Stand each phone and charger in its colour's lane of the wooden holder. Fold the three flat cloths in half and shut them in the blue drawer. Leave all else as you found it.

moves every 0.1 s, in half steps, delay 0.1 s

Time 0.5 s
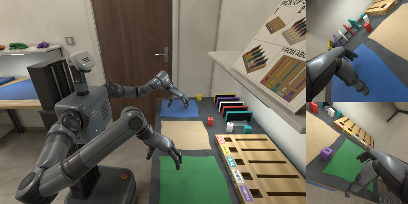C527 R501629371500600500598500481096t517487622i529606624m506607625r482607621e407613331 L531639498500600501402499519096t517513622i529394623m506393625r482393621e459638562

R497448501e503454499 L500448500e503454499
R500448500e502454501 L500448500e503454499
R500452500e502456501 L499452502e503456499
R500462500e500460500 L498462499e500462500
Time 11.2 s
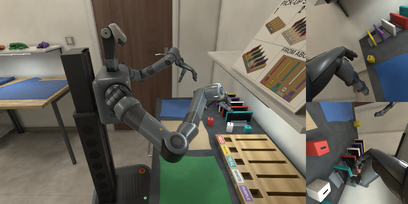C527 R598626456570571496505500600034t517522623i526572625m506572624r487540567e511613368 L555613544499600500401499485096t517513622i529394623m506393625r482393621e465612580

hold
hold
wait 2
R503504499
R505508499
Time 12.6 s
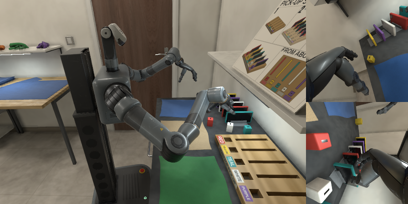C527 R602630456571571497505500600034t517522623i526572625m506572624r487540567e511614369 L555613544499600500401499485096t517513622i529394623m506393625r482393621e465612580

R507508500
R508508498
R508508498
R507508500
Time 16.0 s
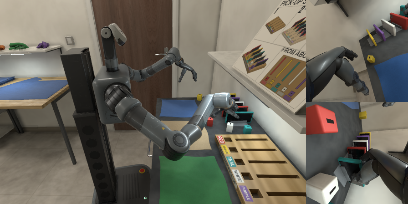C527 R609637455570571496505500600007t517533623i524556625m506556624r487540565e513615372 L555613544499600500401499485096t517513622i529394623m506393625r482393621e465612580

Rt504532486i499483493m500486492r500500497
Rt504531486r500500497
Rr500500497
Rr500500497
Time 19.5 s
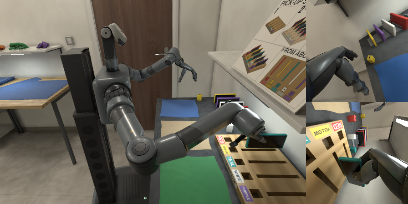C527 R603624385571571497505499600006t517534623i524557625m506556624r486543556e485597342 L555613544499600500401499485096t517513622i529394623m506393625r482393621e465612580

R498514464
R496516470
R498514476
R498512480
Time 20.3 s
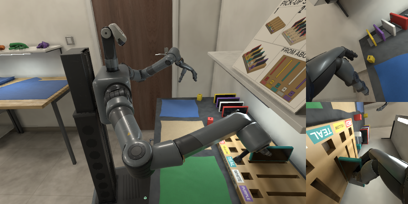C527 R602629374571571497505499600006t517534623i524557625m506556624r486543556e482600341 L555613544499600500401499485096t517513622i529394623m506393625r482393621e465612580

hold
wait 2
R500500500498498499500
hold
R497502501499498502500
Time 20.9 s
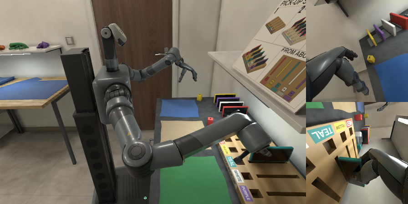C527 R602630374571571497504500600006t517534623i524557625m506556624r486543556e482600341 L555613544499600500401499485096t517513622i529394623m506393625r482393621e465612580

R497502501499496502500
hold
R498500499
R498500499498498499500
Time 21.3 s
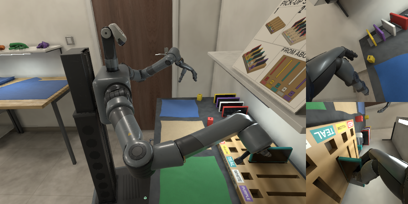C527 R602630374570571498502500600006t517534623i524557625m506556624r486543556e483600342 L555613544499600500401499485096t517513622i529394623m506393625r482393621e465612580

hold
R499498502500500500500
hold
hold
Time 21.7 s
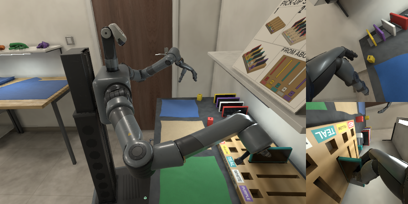C527 R602630374570571498502501600006t517534623i524557625m506556624r486543556e483600342 L555613544499600500401499485096t517513622i529394623m506393625r482393621e465612580

hold
R498502499
R498504499
R500506500
R500506500
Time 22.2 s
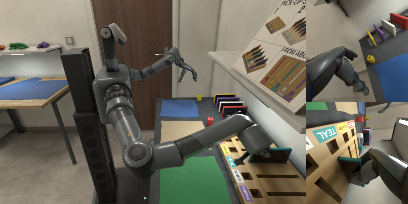C527 R601631374570571498502501600006t517534623i524557625m506556624r486543556e483601342 L555613544499600500401499485096t517513622i529394623m506393625r482393621e465612580

R500506500
R498508499
R498508499
R499508502
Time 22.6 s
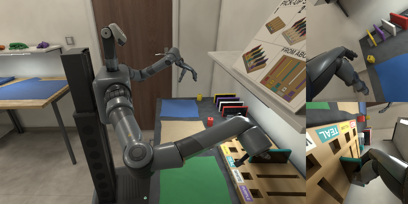C527 R601633374570571498502501600006t517534623i524557625m506556624r486543556e482602342 L555613544499600500401499485096t517513622i529394623m506393625r482393621e465612580

R499506502
R500508500
R498508499
R498508499t505530486i498481491m500486493
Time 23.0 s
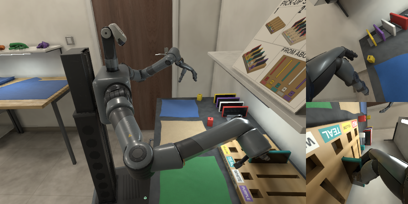C527 R602635374570571498502501600006t517534623i524557625m506556624r486543556e482603342 L555613544499600500401499485096t517513622i529394623m506393625r482393621e465612580

R499506502
R499508502
R500506500
R498506499
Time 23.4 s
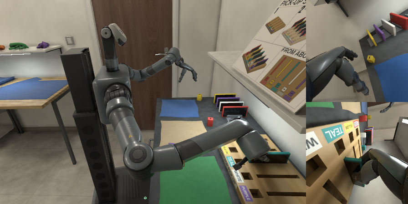C527 R602637374570571498502501600006t517534623i524556625m506556624r486543556e482603342 L555613544499600500401499485096t517513622i529394623m506393625r482393621e465612580

hold
R500500500
hold
hold
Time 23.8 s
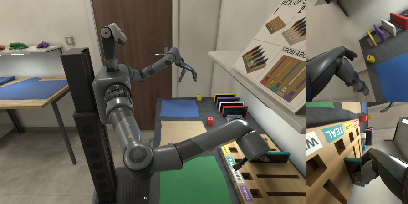C527 R602637374570571498502501600006t517534623i524556625m506556624r486543556e482603342 L555613544499600500401499485096t517513622i529394623m506393625r482393621e465612580

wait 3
R498500499t504522491i499487494m500490495
Rt501507498i500496499m500497499
Rt500499500i500501500m500501500
Rt500499500i500501500
Rt500499500i500502500m500502500
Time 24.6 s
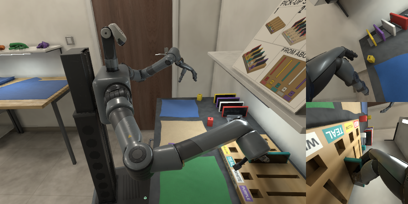C527 R601637374570571498502501600010t517532623i524558625m506558625r486543556e482603342 L555613544499600500401499485096t517513622i529394623m506393625r482393621e465612580

Rt500498500i500502500m500502500
Rt500494500i501508500m500508500r500499502
Rt500488500i501512500m500512500r500498506
Rt500490500i501512500m500512500r500498507
Rt500495500r500498507
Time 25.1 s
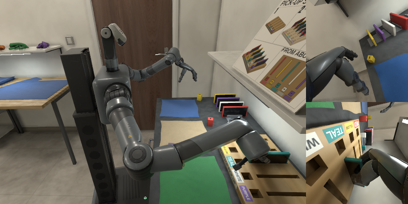C527 R601637374570571498502501600027t517524623i525567625m506567625r487541560e482603342 L555613544499600500401499485096t517513622i529394623m506393625r482393621e465612580

Rr500499505
hold
Rr500500502
hold
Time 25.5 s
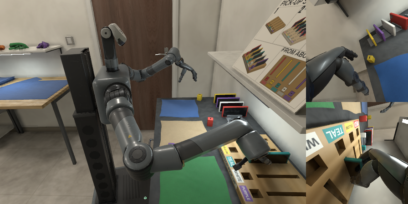C527 R601637374570571498502501600035t517521623i526573625m506572625r487540567e482603342 L555613544499600500401499485096t517513622i529394623m506393625r482393621e465612580

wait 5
R493494500
R483484502
R473472503500502500500
R463464504
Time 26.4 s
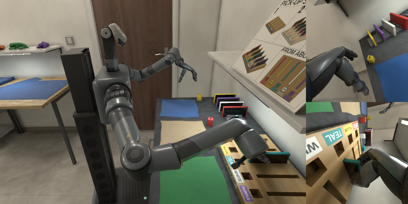C527 R598634374570571498502501600035t517521623i526573625m506572625r487540567e479601340 L555613544499600500401499485096t517513622i529394623m506393625r482393621e465612580

R454454503501502498500
R450450510501504498500
R458456536e464466486
R474468566e486464492
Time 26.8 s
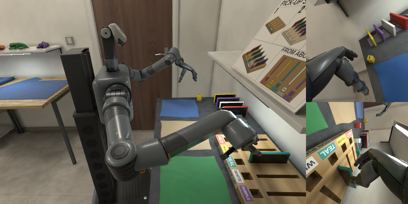C527 R589625376571570496505500600035t517521623i526573625m506572625r487540567e471596337 L555613544499600500401499485096t517513622i529394623m506393625r482393621e465612580

R491484583
R504496590
R508498595
R507500592
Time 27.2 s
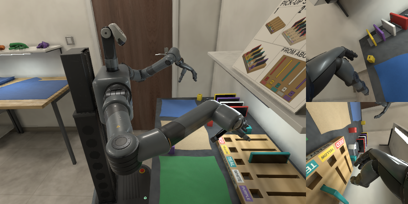C527 R588622396571571496505501600035t517521623i526573625m506572625r487540567e475589337 L555613544499600500401499485096t517513622i529394623m506393625r482393621e464612580

R507500592
R506500594503500499500
R508500595
R507500592
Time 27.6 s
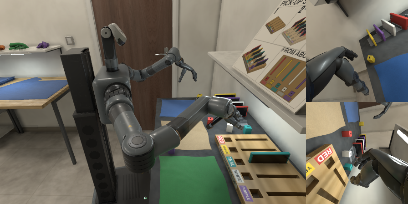C527 R590622416571571496505500600035t517521623i526573625m506572625r487540567e485594341 L555613544499600501401499485096t517513622i529394623m506393625r482393621e465612580

R507498592
R507498592
R507500592
R507500592
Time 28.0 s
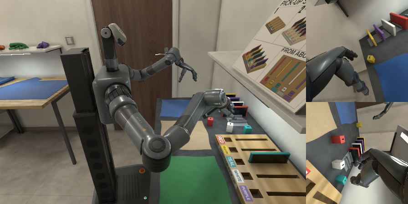C527 R591622436571571496505500600035t517521623i526573625m506572625r487540567e498603351 L555613544499600501401499485096t517513622i529394623m506393625r482393621e465612580

R507500592
R507500592
R506500586
R505500579
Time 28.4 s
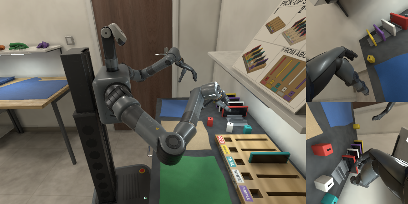C527 R593622453571570496505500600035t517521623i526573625m506572625r487540567e507608360 L555613544499600501401499485096t517513622i529394623m506393625r482393621e465612580

R506500570
R506500561
R511508548
R519516534
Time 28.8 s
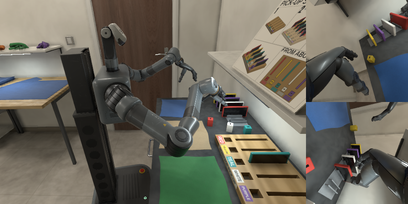C527 R594622469571570496505500600035t517521623i526573625m506572625r487540567e516611374 L555613544499600501401499485096t517513622i529394623m506393625r482393621e464612580

R522520517
R520520505
R517518498502500501500
R513512498
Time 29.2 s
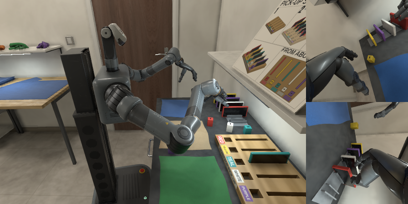C527 R599626472571570496505500600035t517521623i526573625m506572625r487540567e517612378 L555613544499600500401499485096t517513622i529394623m506393625r482393621e464612580

R505506499
hold
hold
hold
R507506500
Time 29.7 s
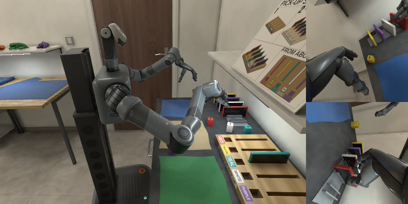C527 R600627471571571497505500600035t517521623i526573625m506572625r487540567e517613378 L555613544499600500401499485096t517513622i529394623m506393625r482393621e464612580

R514512499
R519518499
R522522499
R524524498
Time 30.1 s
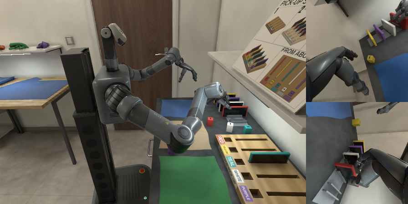C527 R603631471571571496505500600035t517521623i526573625m506572625r487540567e518613379 L555613544499600500401499485096t517513622i529394623m506393625r482393621e464612580

R526524499
R522520499
R517516498
R513512498
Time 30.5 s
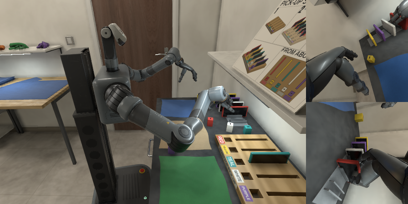C527 R608636471571571496505500600035t517521623i526573625m506572625r487540567e518614381 L555613544499600500401499485096t517513622i529394623m506393625r482393621e464612580

R510508499
R504504500
hold
R500500500
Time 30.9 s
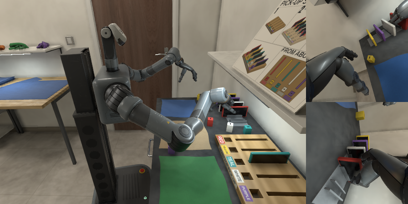C527 R610637471571571497505500600035t517521623i526573625m506572625r487540567e519614382 L555613544499600500401499485096t517513622i529394623m506393625r482393621e464612580

hold
Rt500502501i500496500m500497500
Rt500504501i499494500m500495500
Rt500504500i499494500m500495500
Rt500506500i499494500m500495500
Rt500506500i499494500m500495500
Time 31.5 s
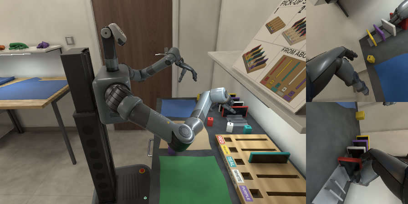C527 R610637471571571497505500600026t517525624i525567625m506568625r487540567e519614382 L555613544499600500401499485096t517513622i529394623m506393625r482393621e464612580

Ri499493500m500495500
Rt500505500i499493500m500495500
Rt500506500i499493500m500495500
Rt500506500i499493500m500495500
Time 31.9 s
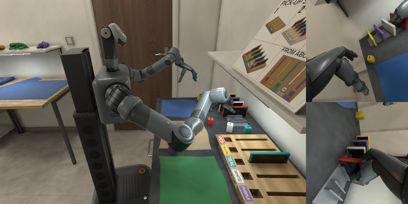C527 R610637471571571497505500600013t517531624i525559625m506562625r487540567e519614382 L555613544499600500401499485096t517513622i529394623m506393625r482393621e464612580

Rt500501500i500497499m500495500
Rt500500499m500495500
Rt500503499i500497499m500499500
Rt502518495i499490497m500495497r500500499
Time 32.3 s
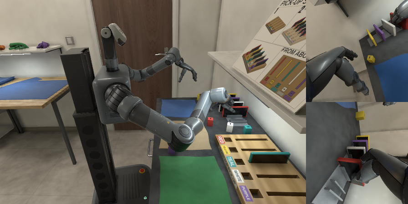C527 R610637471571571497505500600010t517531624i524557625m506557625r487540567e519614382 L555613544499600500401499485096t517513622i529394623m506393625r482393621e464612580

Rt503530489i499484494m500490494r500500497
Rt505537483i498479491m500485491
Rt505535484r500500497
Ri498479491r500500497
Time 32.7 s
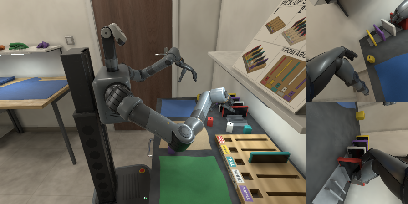C527 R610637471571571497505500600006t516534624i524556626m506557624r487540563e519614382 L555613544499600500401499485096t517513622i529394623m506393625r482393621e464612580

Rr500500497
Rr500500497
R500498500
R500492500498498499500r500501497
R500482500
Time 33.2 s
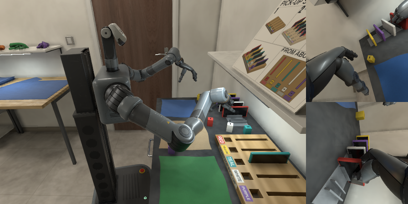C527 R610637471571571497505500600006t516534624i524556626m506557624r487540560e519614382 L555613544499600500401499485096t517513622i529394623m506393625r482393621e464612580

R498470499500500500500
R498462499r500501498
R498452496
R496446491
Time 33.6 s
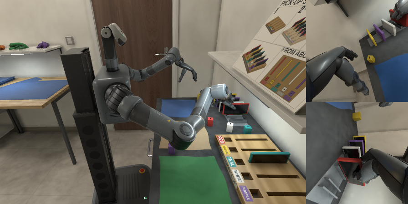C527 R610629471571571497504500600006t516534624i524556626m506557624r487542557e520610382 L555613544499600500401499485096t517513622i529394623m506393625r482393621e464612580

R496456467
R494470443498498499500
R492484426
R492494422
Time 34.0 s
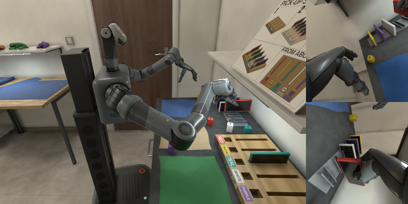C527 R608622460571571497504501600006t516534624i524556626m506557624r487542556e518606373 L555613544499600500401499485096t517513622i529394623m506393625r482393621e464612580

R492498422500498500500
R491498423
R490498421
R490500421
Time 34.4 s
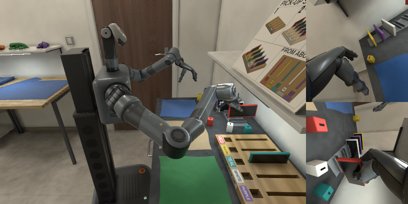C527 R607622443571571498503501600006t516534624i524556626m506557624r487542556e510604361 L555613544499600500401499485096t517513622i529394623m506393625r482393621e464612580

R492498422
R494498427499498502500
R492498433
R493498436
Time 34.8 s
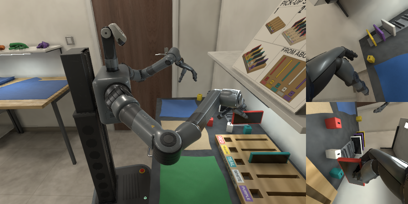C527 R605622427570571498502501600006t516534624i524556626m506557624r487542556e502600353 L555613544499600500401499485096t517513622i529394623m506393625r482393621e464612580

R495498441498500499500
R494500446
R495504453
R495506460
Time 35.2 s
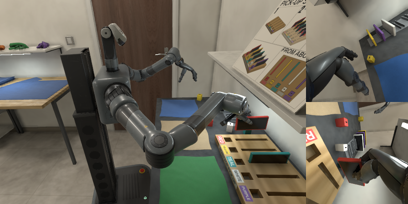C527 R604623416571571498502501600006t516534624i524556626m506557624r487542556e496597348 L555613544499600500401499485096t517513622i529394623m506393625r482393621e464612580

R497512468
R498520476t507534484r500501500
R500520484
R499518490
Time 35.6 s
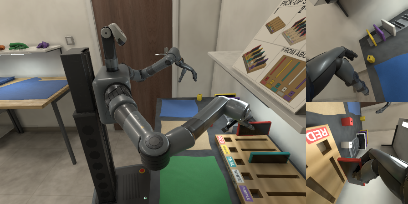C527 R604626410570571498502501600006t517534624i524556626m506557624r486543556e493597346 L555613544499600500401499485096t517513622i529394623m506393625r482393621e464612580

R499514495
R499510497
hold
hold
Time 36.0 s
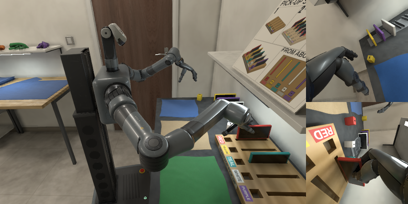C527 R604629409570571498502502600006t517534624i524556626m506557624r486543556e493598346 L555613544499600500401499485096t517513622i529394623m506393625r482393621e464612580

hold
R498500499
R498500499503500499500
R500502500504500500500
R500502500504500500500
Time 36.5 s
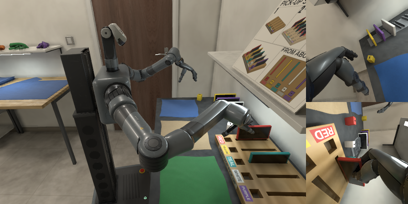C527 R604629409570571499502500600006t517534624i524556626m506557624r486543556e493598346 L555613544499600500401499485096t517513622i529394623m506393625r482393621e464612580

R498502499504500500500
R498502499
R500502500502502501500
R499500502502502501500
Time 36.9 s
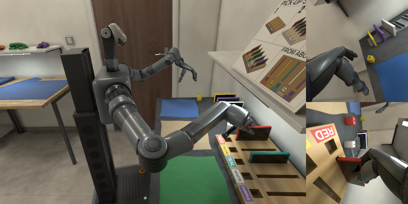C527 R604630409570571500502498600006t517534624i524556626m506557624r486543556e492599346 L555613544499600500401499485096t517513622i529394623m506393625r482393621e464612580

hold
hold
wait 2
R498500499501500498500
hold
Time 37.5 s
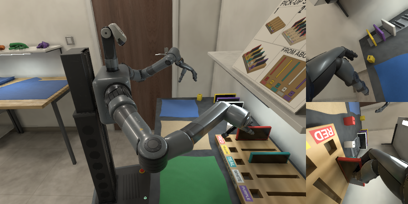C527 R604630409570571500503497600006t517534624i524556626m506557624r486543556e492599346 L555613544499600500401499485096t517513622i529394623m506393625r482393621e464612580

R498498499502500497500
R498496499
R497498498502500497500t506534484i498478490
hold
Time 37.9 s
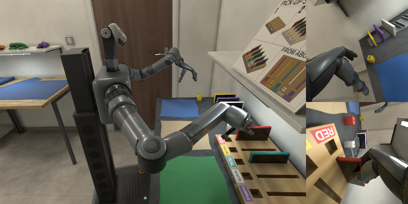C527 R603630409571570501503496600006t517534624i524556626m506557624r486543556e491599345 L555613544499600500401499485096t517513622i529394623m506393625r482393621e464612580

R498498499502498497500
R498500499
R498504499501500498500
R498504499
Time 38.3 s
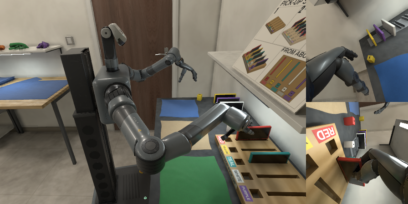C527 R603630409572569503502494600006t517534624i524556626m506557624r486543556e490600345 L555613544499600500401499485096t517513622i529394623m506393625r482393621e464612580

R497506501
R499508502
R500510500
R500508500
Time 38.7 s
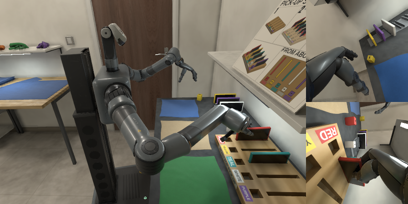C527 R603632409573569503502494600006t517534624i524556626m506557624r486543556e490600345 L555613544499600500401499485096t517513622i529394623m506393625r482393621e464612580

R500508500
R500508500
R498508499
R498508499
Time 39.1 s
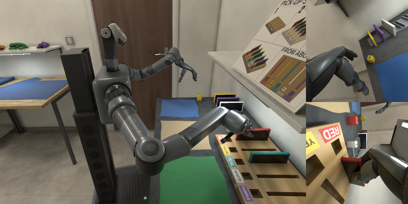C527 R603634409573569503502494600006t517534624i524556626m506557624r486543556e490601345 L555613544499600500401499485096t517513622i529394623m506393625r482393621e464612580

R500508500
R500508500
R500508500
hold
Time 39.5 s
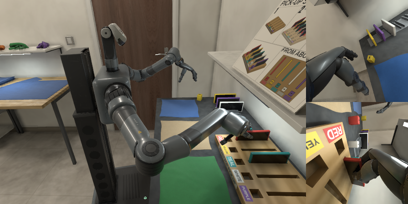C527 R603636409573569503502494600006t517534624i524556626m506557624r486543556e490602345 L555613544499600500401499485096t517513622i529394623m506393625r482393621e464612580

R497502501
hold
hold
R498498499
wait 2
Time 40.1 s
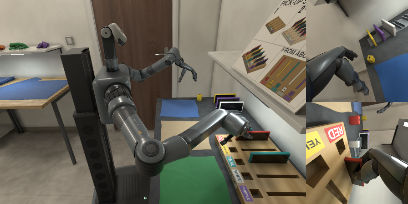C527 R603636409573569503502494600006t516534624i524556626m506557624r486543556e490602345 L555613544499600500401499485096t517513622i529394623m506393625r482393621e464612580

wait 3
Rt503520493i499487495m500492496
Rt500502500i500499500m500499500
Rt500499500i500501500m500501500
Rt500499500i500501500m500501500
R500500500t500499499i500502499m500502499
Rt500498499i500502499m500502499
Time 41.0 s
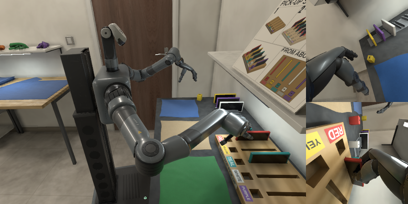C527 R603636409573569503502494600010t516532624i524558626m506559625r486543556e490602345 L555613544499600500401499485096t517513622i529394623m506393625r482393621e464612580

Rt501493499i501512500m500508499r500499503
Rt501489500i501514499m500513500r500498506
Rr500497507
Rt500495500r500499506
